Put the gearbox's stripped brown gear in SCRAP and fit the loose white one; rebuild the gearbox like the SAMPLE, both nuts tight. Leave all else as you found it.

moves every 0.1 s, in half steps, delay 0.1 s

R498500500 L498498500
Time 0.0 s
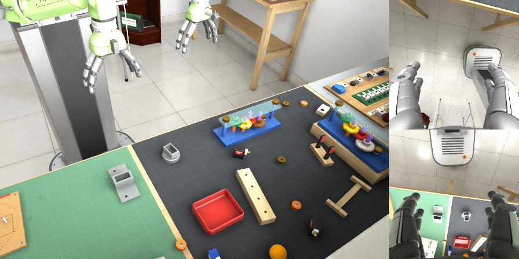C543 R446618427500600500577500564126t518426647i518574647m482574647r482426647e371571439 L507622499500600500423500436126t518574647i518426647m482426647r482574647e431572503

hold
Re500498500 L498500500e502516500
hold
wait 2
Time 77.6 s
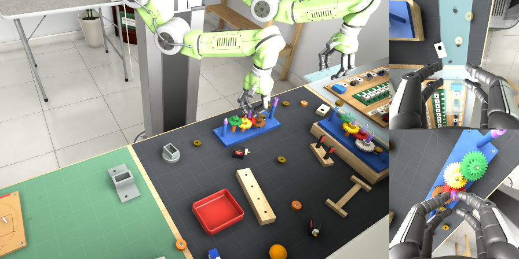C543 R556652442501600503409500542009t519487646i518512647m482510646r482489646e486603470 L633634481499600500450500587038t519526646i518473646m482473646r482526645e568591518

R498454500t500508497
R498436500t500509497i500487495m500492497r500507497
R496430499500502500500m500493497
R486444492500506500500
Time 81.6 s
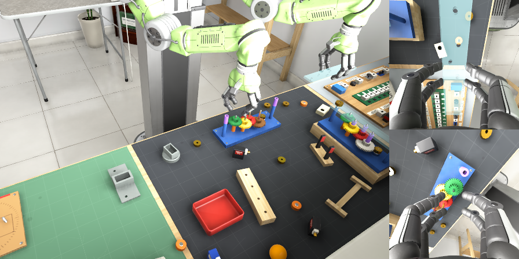C543 R543644434504600509412500548031t519476646i518523647m482523646r482477646e478600469 L633634481499600500450500587038t519526646i518473646m482473646r482526645e568591518

hold
R498514500
R498526500
R498530500502500498500
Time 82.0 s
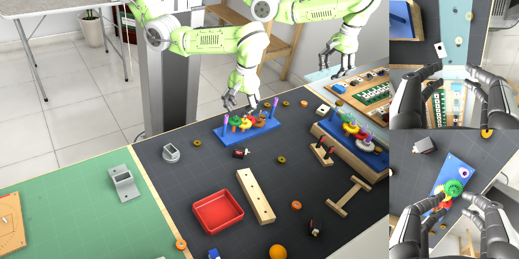C543 R543646434504599509412500548031t519476646i518523647m482523646r482477646e478600469 L633634481500600500450500587038t519526646i518473646m482473646r482526645e568591518

R498526500t500502500i500497500m500498500r500502500
R498518500t500508500i500495500m500495500r500505500
R498510500t500504500i500495500
Rt500504500i500495500m500495500r500505500
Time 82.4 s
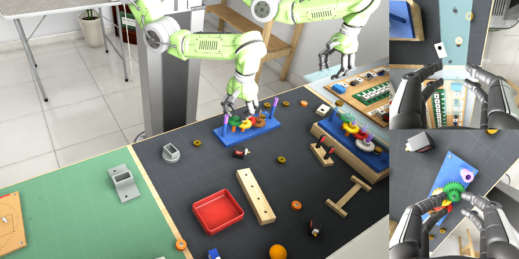C543 R543651434505599510412500548023t519481646i518520647m482520646r482479646e477602470 L633634481500600500450500587038t519526646i518473646m482473646r482526645e568591518

Rt500504500i500495500m500495500r500505500
Rr500505500
Rt500504499i500493498m500494498r500506498
R496496501t500507497i500487495m500490496r500510496
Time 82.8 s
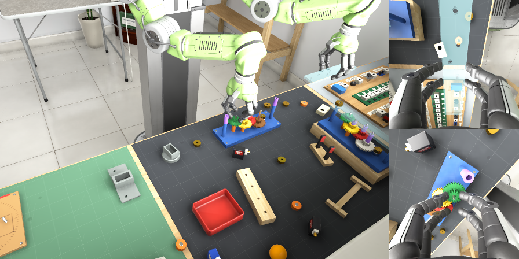C543 R544651433505599510412500548016t519484647i518517647m482515646r482485646e477602470 L633634481500600500450500587038t519526646i518473646m482473646r482526645e568591518

R496474501t500510495i500482492m500486494r500513494
R498450500i500484493
R500438500t500512495i500483493m500492497r500508497
R502440498500502500500
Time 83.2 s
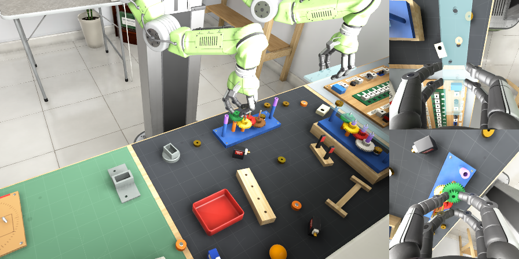C543 R543642433506599509412500548014t519485646i518514646m482506643r482494643e478599469 L633634481499600500450500587038t519526646i518473646m482473646r482526645e568591518

R512466486500506500500
R524498474500508500500
R540528459500514502500
R552548448500518500500
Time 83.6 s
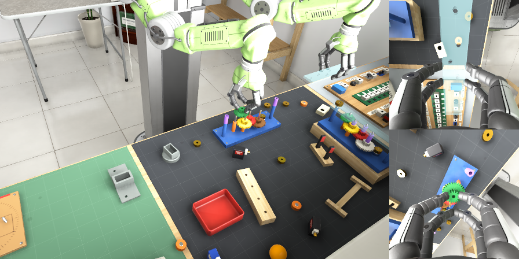C543 R547640429506599509415500552013t519485646i518514646m482506643r482494643e481597466 L632634481500600500450500587038t519526646i518473646m482473646r482526645e568591518

R558558439500520498500
R560562437498522498500e553500456
R553562444498520498500
R543560456498516498500
